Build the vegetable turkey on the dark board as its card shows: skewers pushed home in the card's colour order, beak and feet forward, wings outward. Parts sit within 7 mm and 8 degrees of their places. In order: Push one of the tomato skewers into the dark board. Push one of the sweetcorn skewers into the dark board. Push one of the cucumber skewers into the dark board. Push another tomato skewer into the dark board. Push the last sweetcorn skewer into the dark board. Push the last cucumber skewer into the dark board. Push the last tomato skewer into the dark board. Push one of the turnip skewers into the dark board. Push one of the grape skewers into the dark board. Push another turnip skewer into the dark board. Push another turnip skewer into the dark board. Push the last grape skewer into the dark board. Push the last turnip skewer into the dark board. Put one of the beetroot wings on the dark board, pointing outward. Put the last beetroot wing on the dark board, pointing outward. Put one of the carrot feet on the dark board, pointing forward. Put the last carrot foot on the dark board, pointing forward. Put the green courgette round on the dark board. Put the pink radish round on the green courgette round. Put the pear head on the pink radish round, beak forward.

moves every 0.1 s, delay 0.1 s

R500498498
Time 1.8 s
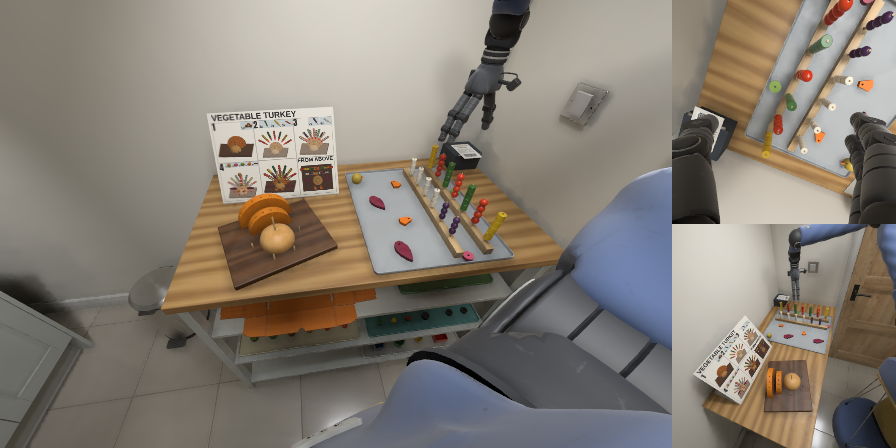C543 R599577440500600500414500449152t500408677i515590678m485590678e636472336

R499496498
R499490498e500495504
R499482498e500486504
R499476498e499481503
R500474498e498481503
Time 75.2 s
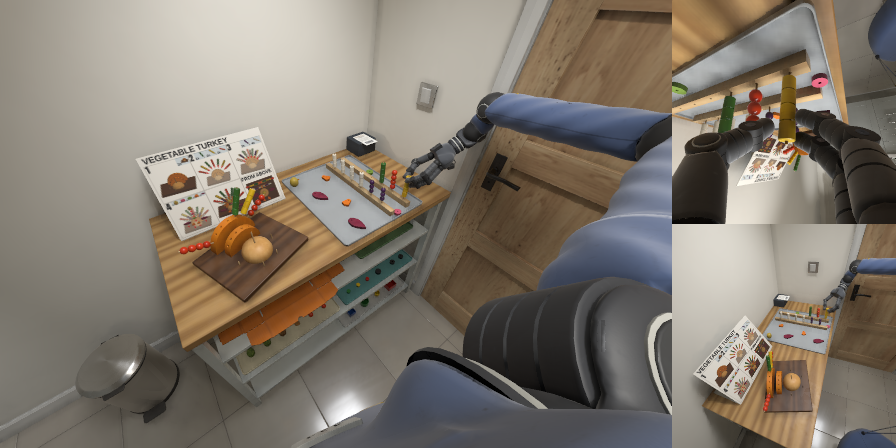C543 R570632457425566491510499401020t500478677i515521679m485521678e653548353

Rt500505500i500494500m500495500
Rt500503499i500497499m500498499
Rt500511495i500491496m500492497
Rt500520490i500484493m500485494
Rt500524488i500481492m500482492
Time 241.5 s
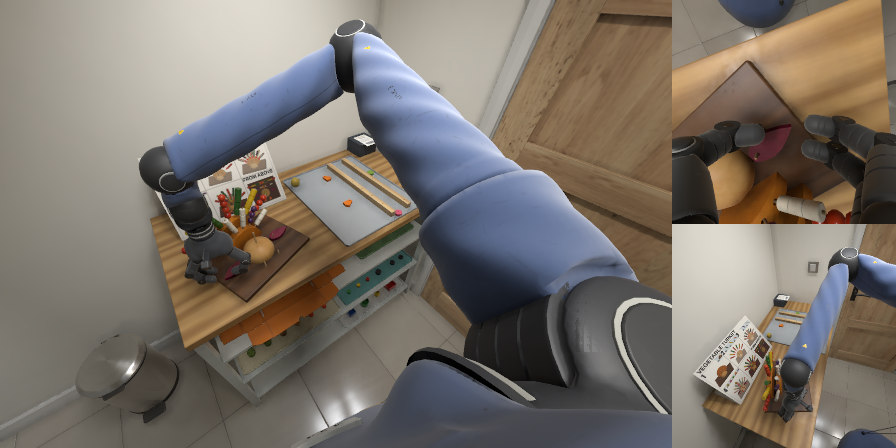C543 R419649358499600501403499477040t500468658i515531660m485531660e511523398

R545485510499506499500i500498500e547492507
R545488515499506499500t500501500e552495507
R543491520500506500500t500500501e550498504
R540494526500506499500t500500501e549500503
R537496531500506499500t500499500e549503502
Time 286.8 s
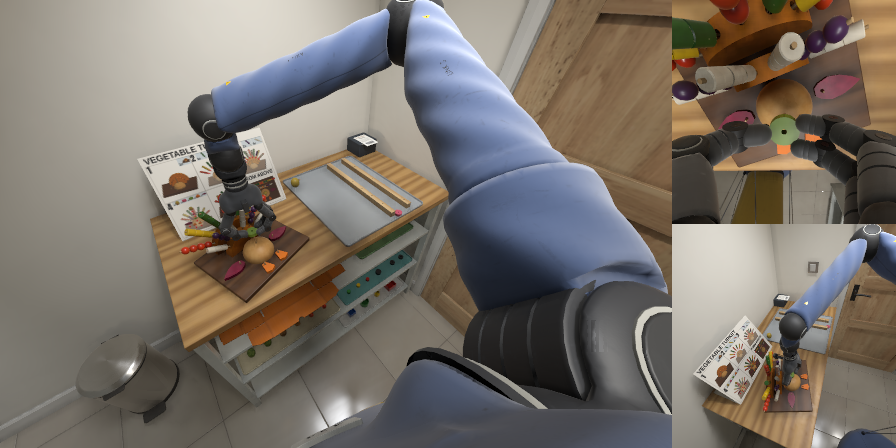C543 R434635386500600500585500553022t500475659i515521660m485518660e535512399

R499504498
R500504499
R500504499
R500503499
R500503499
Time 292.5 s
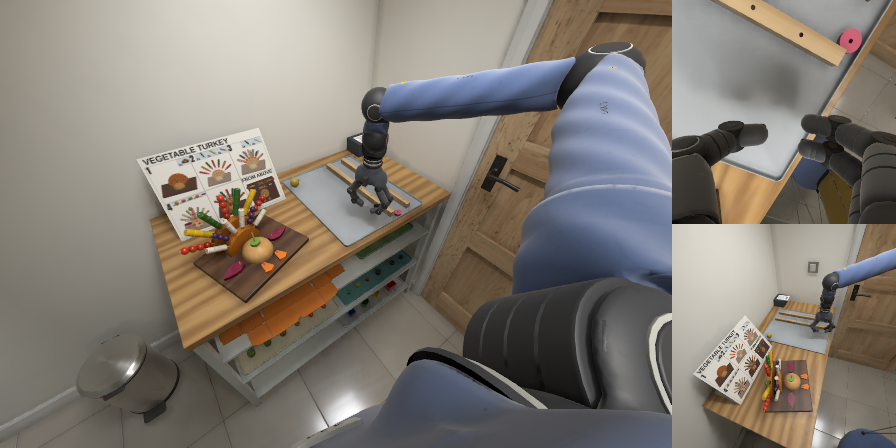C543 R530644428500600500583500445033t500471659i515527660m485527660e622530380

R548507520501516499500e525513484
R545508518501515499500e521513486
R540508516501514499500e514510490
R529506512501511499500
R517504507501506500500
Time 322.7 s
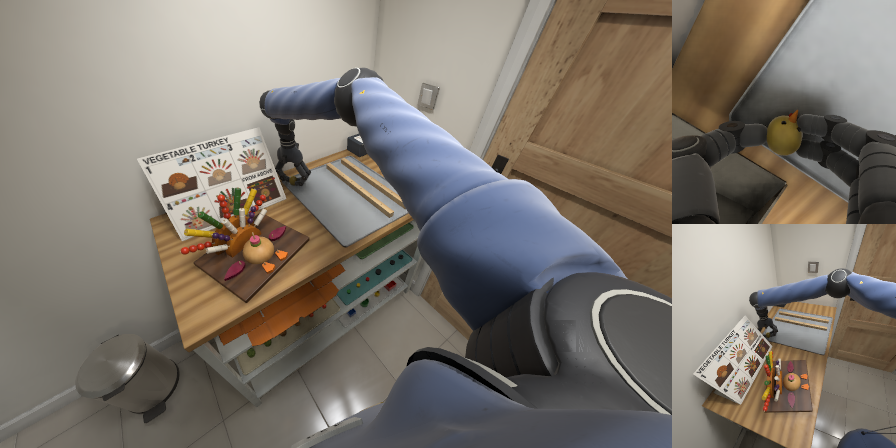C543 R450657488500600500594500466029t500472658i515523660m485524660e513543400

R504462490500506500500
R506457484500509500500
R506453481500511500500m500495498
R507452479499513500500t500506498i500495498m500494498e517475499
R507451478499514500500e514467496
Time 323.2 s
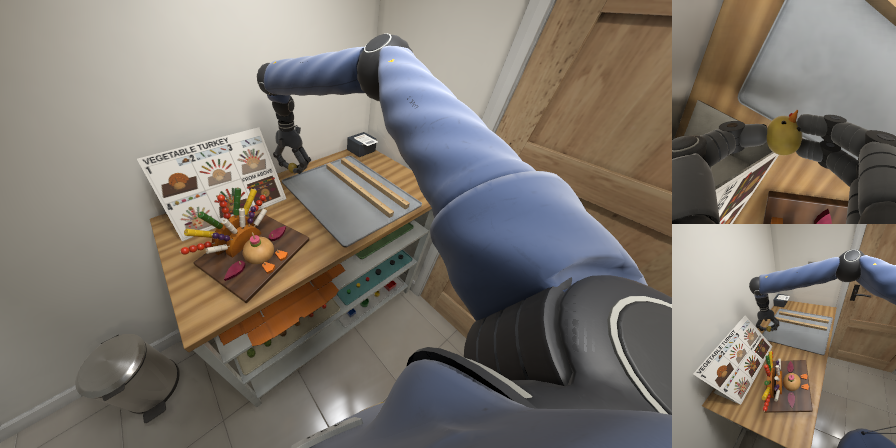C543 R453635481500600501588501452029t500472658i515523660m485524660e525529401

R506451478499514500500e512466494
R506450478499514500500e510465492
R507450478499514500500e508463490
R508450478499514499500e506462488
R507451478499514499500e506465487
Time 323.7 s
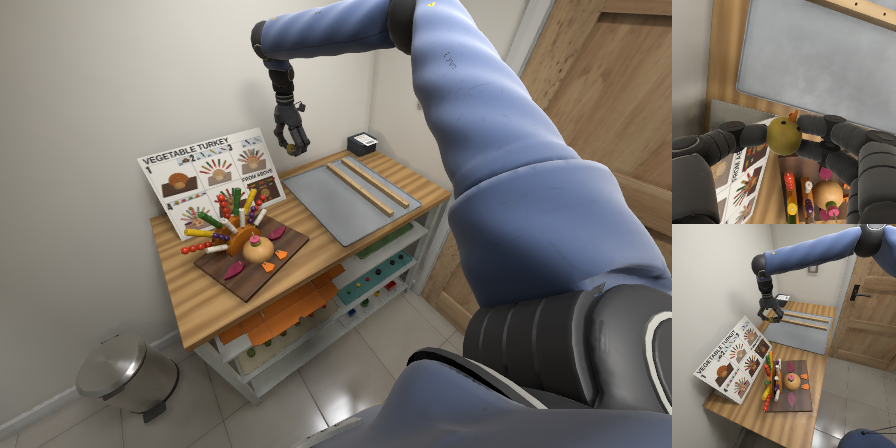C543 R457609470500600501572501430028t500472658i515523660m485524660e537507397

R505456475499514500500e507467487
R502465469499514500500e509476490
R499476462499514500500e512482492
R495487455499514500500e512482491
R492494450499514500500e510488494
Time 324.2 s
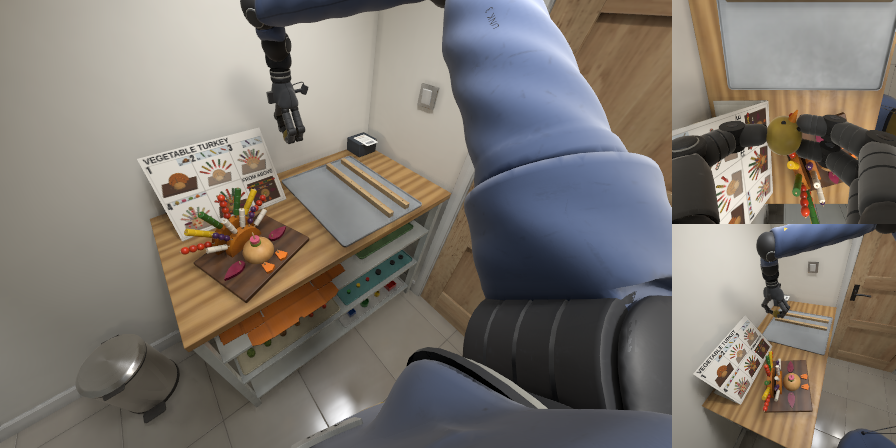C543 R458590453499600501550501414028t500472658i515523660m485523660e547489390

R490497447498514500500
R491498447498514500500e509497498
R491498447499514500500e506488493
R490498446499514500500e503491495
R490498446499514500500e503499499
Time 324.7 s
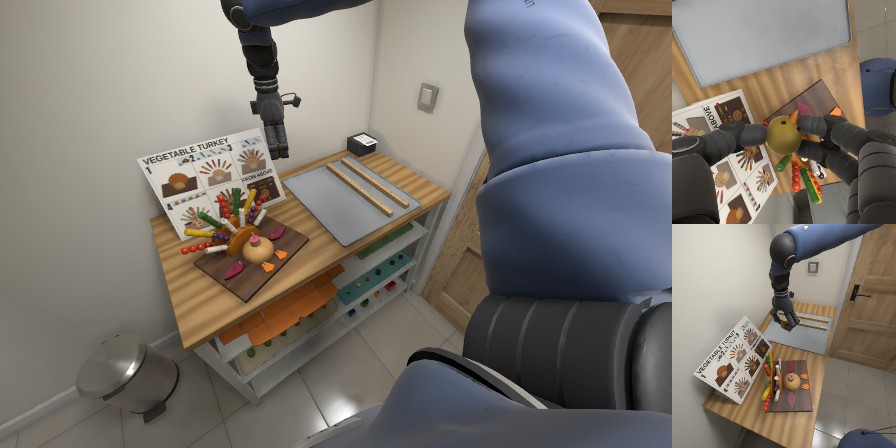C543 R454590425500600501525501403028t500472658i515523660m485523660e554482386

R490500447499514500500e501503501
R489502449498514500500e498503502
R485506453498514500500
R479513459499513500500
R474521466499513500500
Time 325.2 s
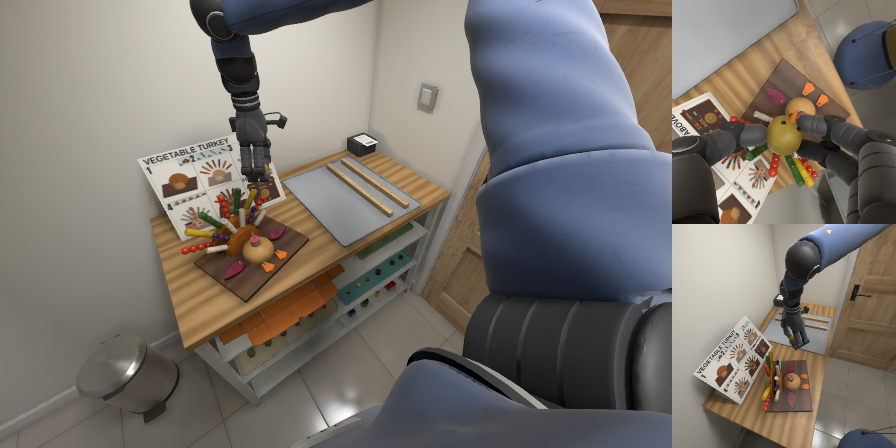C543 R447592399500600501498501400028t500472658i515523660m485523660e553481386

R470527473499513500500e469516509
R473530480499511500500
R480530485499508501500
R489529491500505501500
R496528496
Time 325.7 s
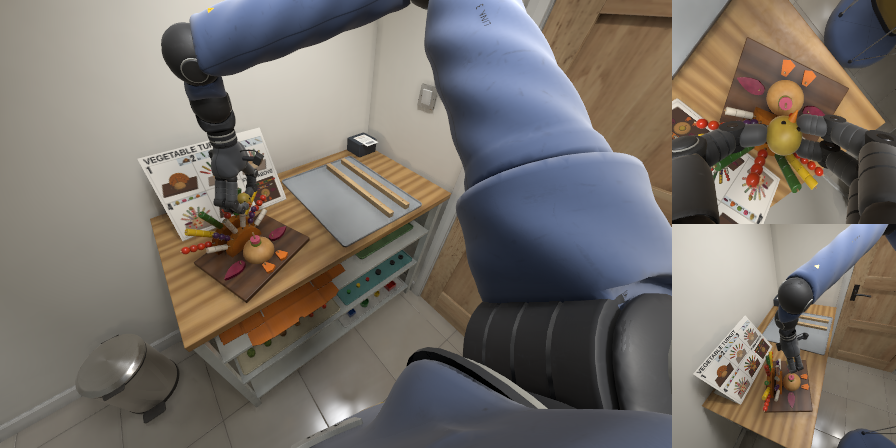C543 R434608387501600500478500402028t500472658i515523660m485523660e539489390

R499528497e495518508
R499529498e495517507
R499527498
R499525498e499524510
R500519498e501523509
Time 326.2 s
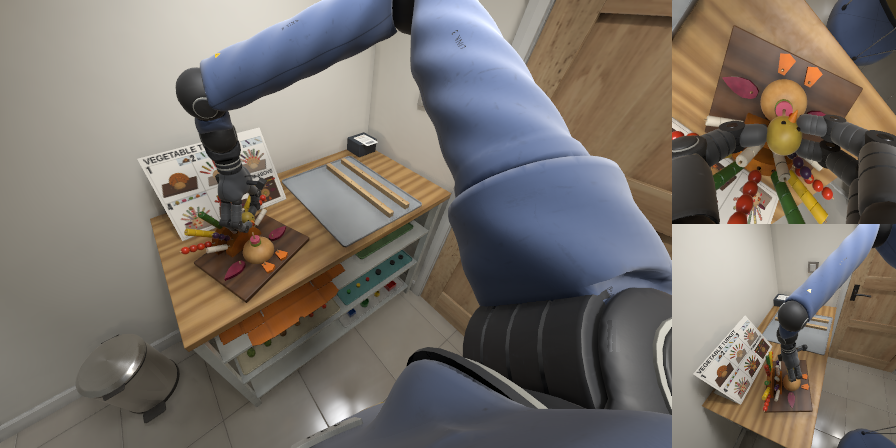C543 R433624387500600500477500403028t500472658i515523660m485523660e534498394

R501512498
R500505499
hold
hold
R500499498
R500500498
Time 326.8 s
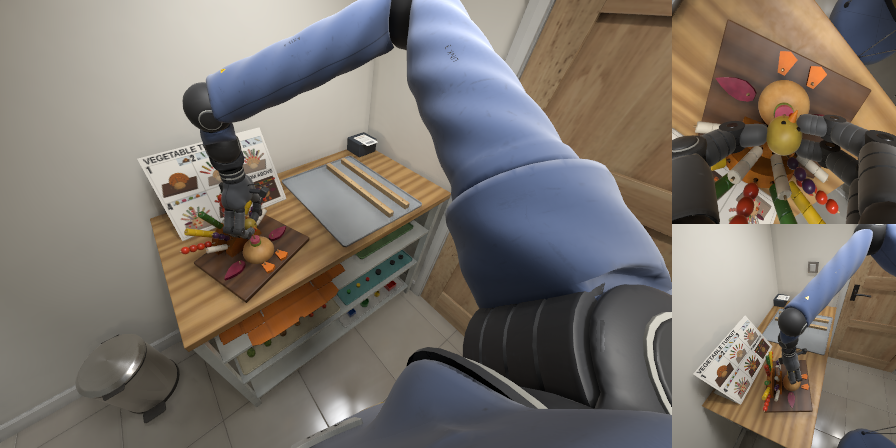C543 R433629387500600500477500403028t500472658i515523660m485523660e534504396

R500502499500498500500
R500504499
R500504499
R500504499
R500504498
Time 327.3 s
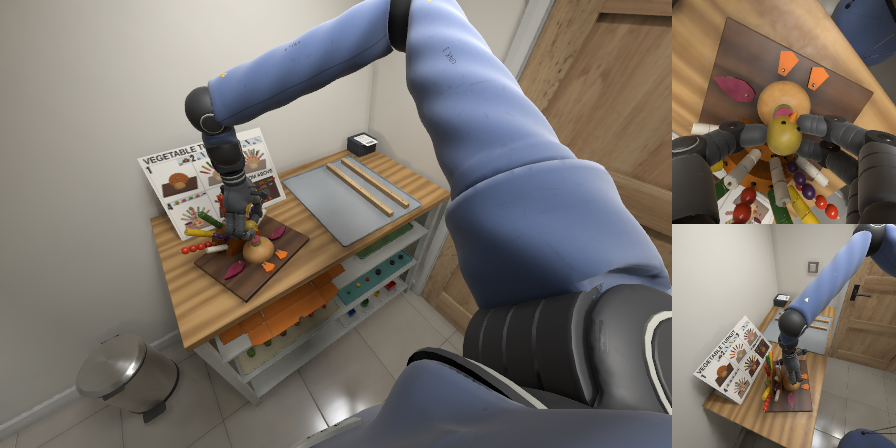C543 R433632387500600500479500402028t500472658i515523660m485523660e534505397

R500503498
R500503499
R500504499
R499504498
R499504498
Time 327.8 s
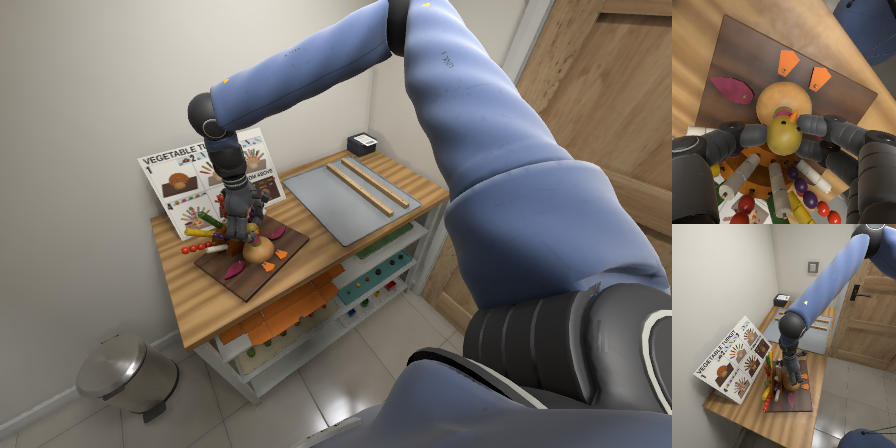C543 R434635387500600500479500402028t500472658i515523660m485523660e533507397

R500504499
R500504499
R500504498
R500504498
R499504499
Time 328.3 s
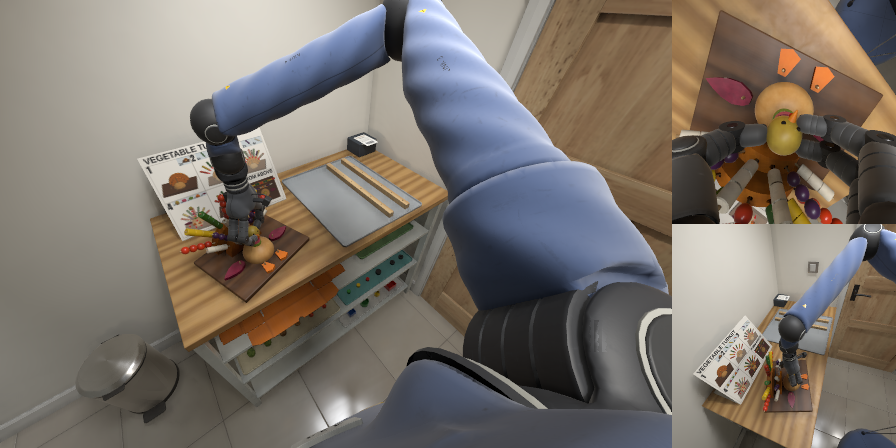C543 R434638387500600500479500402028t500472658i515523660m485523660e533510398

R499504499
R500504498
R500503498
R500498499
hold
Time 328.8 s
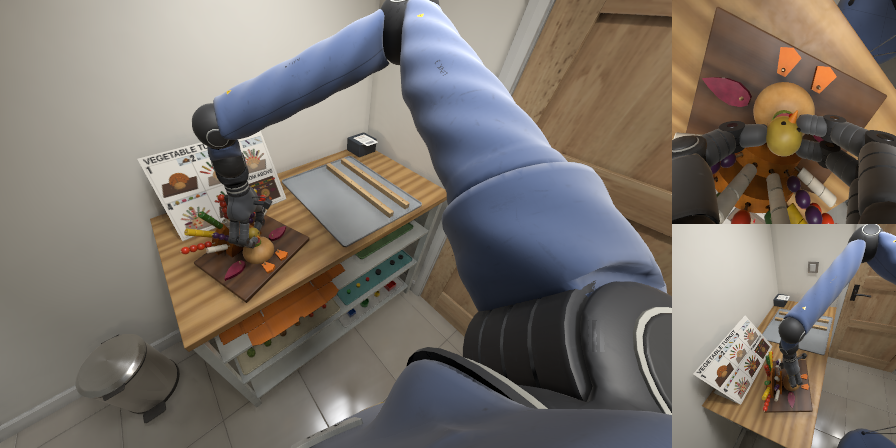C543 R433640387500600500479500402028t500472658i515522659m485523660e532511398

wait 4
R500499498t500504500i500497499m500496499
Rt500501500i500499500m500499500
Rt500499500i500501500m500501500
Rt500498500i500503500m500503500
Rt500496500i500504500m500504500
Rt500496500i500504500m500504500
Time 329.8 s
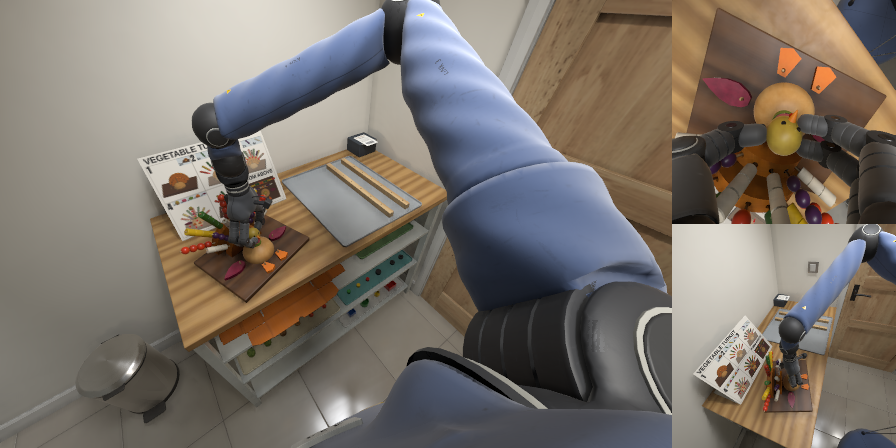C543 R434639387500600500479500402031t500471659i515524660m485525660e533511398

Ri500504500m500504500
Rt500500499i500503500
R499497499t500501500
R499493499
R500487498
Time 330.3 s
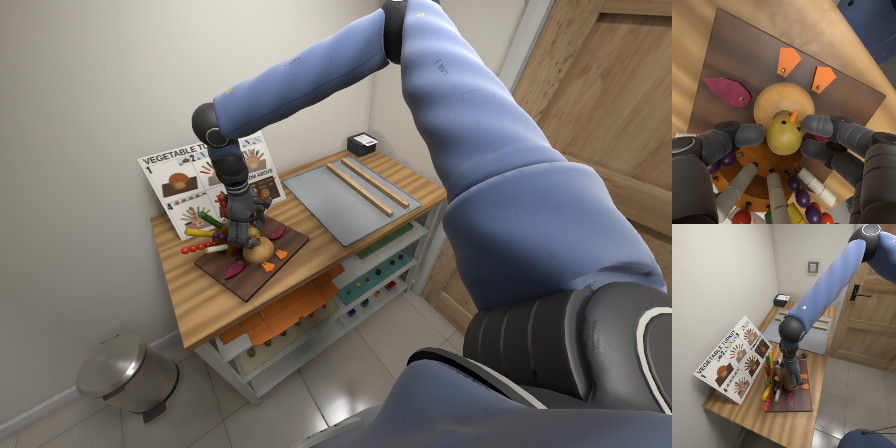C543 R433639387500600500479500402039t500468658i515529660m485530660e533511398

R500478498
R501470498
R505465495e510481494
R509460493e514478493
R512456490e518477492
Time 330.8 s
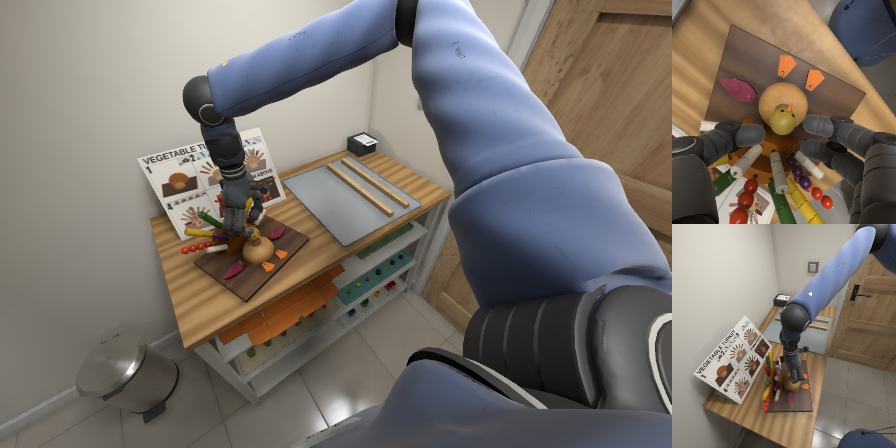C543 R435624386500600500479500402039t500468659i515529660m485530660e537503396

R514454489e520477491
R515457488e520479491
R513463489e517479491
R509473492e510476489
R505483495e504477488
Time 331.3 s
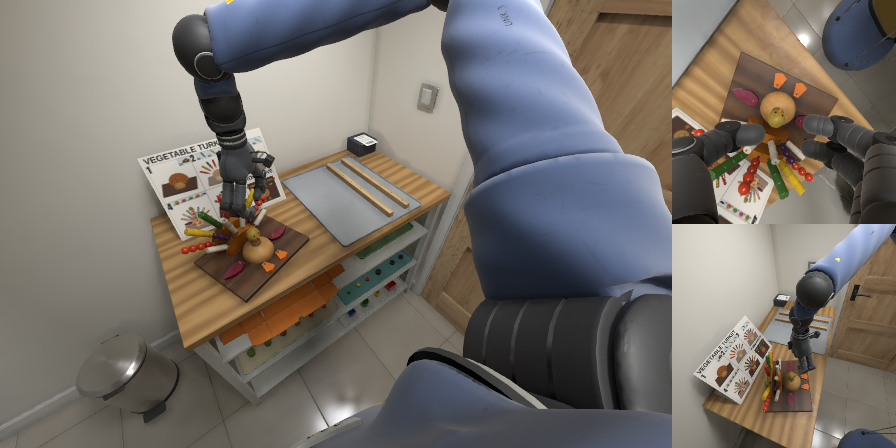C543 R443602381499600501479500402039t500468659i515529660m485530660e547490391

R501492497e501489494
Re501499499
R500499499
hold
hold
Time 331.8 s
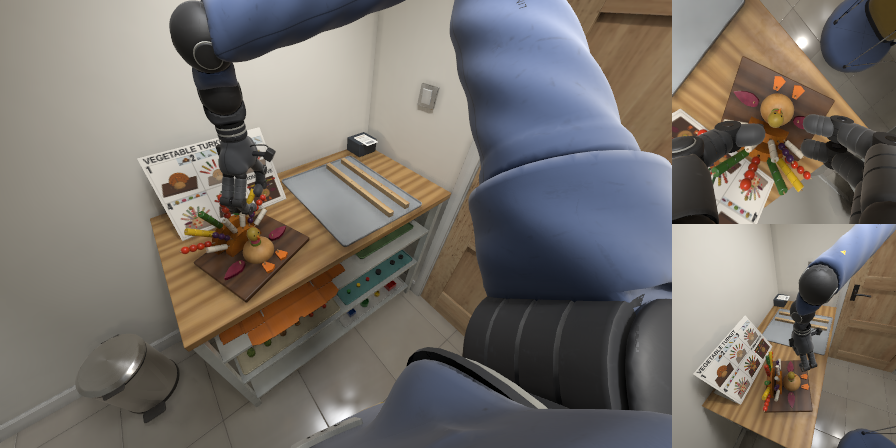C543 R444599380500600500479500402039t500468659i515529660m485530660e548483387

hold
hold
hold
hold
hold
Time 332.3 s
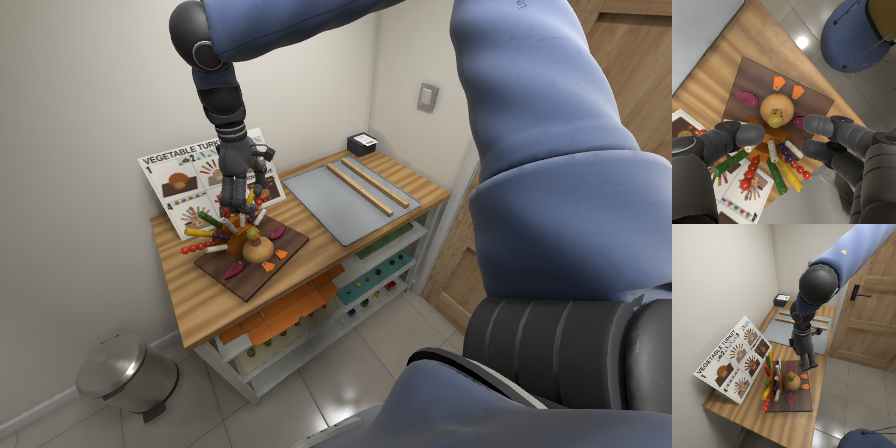C543 R444599380500600500479500402039t500468659i515529660m485530660e548483387

hold
hold
hold
hold
hold
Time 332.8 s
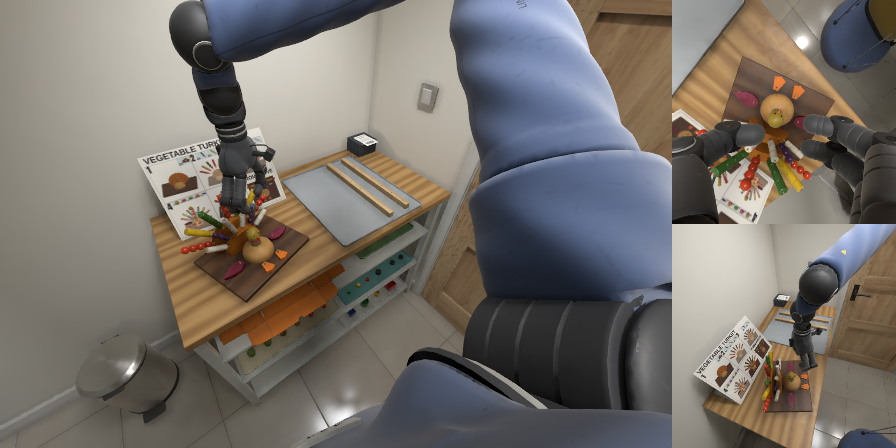C543 R444599380500600500479500402039t500468659i515529660m485530660e548483387

done
